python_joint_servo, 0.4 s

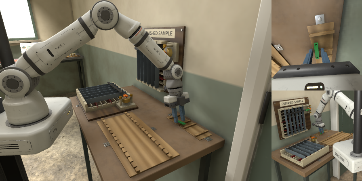R joints -11 52 84 -21 41 -86, 703 71 16, 13 -21 -97, 92 39 4, 28. Torso joints 518. Base. Camera 493 -622 423, 1 94 -34, 100 -2 -3
arm.servo_j([-0.192, 0.913, 1.458, -0.368, 0.709, -1.497])
arm.gripper.move(0.028)
torso.move(0.518)
base.move(0.000, 0.000, 0.000)

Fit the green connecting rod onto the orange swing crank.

arm.servo_j([-0.190, 0.919, 1.458, -0.371, 0.702, -1.496])
